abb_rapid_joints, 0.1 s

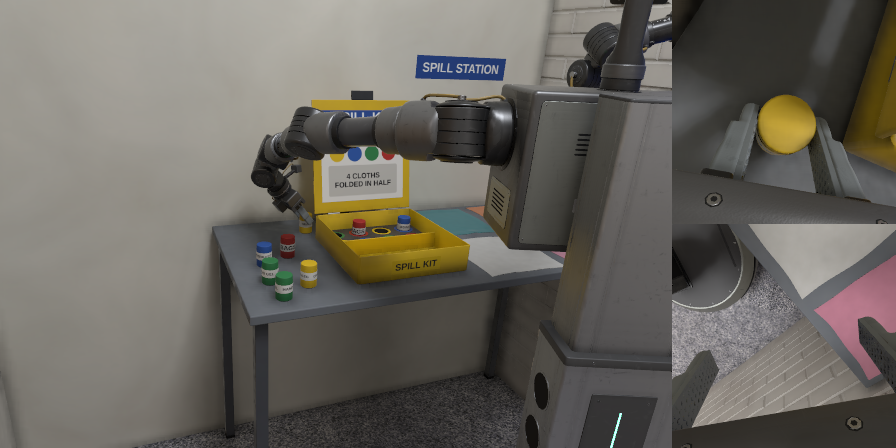R joints 132 17 -109 122 -63 31 111, 409 -109 1102, 0 0 -100, 100 -8 0, 110. L joints 80 54 -117 37 -34 57 44, 608 578 847, 36 -53 -77, -83 -56 0, 39. Torso joints 724. Base. Camera -846 469 1340, 94 1 -33, 2 -100 4
T_ROB_R: MoveAbsJ [132.1,16.7,-108.6,122.1,-63.4,31.2,110.9], vmax, fine, tool0;
T_ROB_R: g_MoveTo 110.0;
T_ROB_L: MoveAbsJ [80.4,53.9,-117.2,36.7,-33.6,57.4,44.4], vmax, fine, tool0;
T_ROB_L: g_MoveTo 38.9;
Set_torso [723.9];
Set_base [0.0,0.0,0.0];

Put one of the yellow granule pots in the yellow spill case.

T_ROB_R: MoveAbsJ [132.1,16.7,-108.6,122.2,-63.4,31.2,111.0], vmax, fine, tool0;
T_ROB_L: MoveAbsJ [81.2,54.4,-117.8,36.9,-34.1,57.8,44.0], vmax, fine, tool0;
T_ROB_L: g_MoveTo 36.5;
